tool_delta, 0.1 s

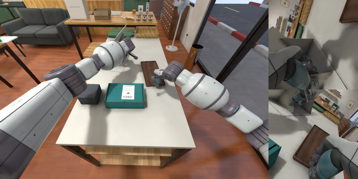R 164 549 567, -1 100 7, -9 -7 99, 0, tips 22 48 153, 30 67 154, 6 68 154. L -133 509 829, -57 82 11, -17 1 -99, 1, tips 22 -45 153, 33 -66 155, 6 -67 154. Base. Head 0 47. Camera 1373, 0 73 68, 100 0 0

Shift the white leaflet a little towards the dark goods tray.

R500500502500500500500t504526489i499483493m500493497 L500500501500500500502t500501499i500498500m500498500 B500500500 E499500
